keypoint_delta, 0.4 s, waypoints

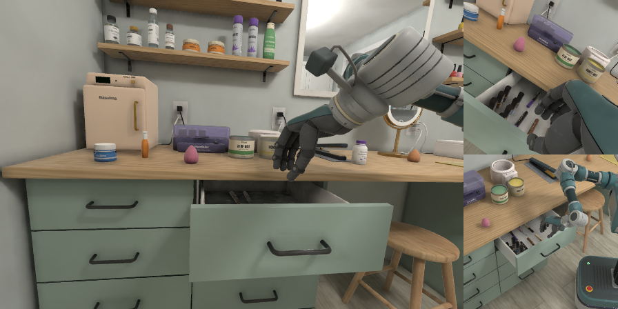R 109 84 391, -28 95 15, -28 -23 93, 30, tips 15 24 124, 21 70 126, 4 69 125, -12 70 122, -27 72 109. Camera 915, 1 16 99, 100 -5 0

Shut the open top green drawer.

R544576448482495517498494510t500501500i500500500m500500500r500500500l500500500
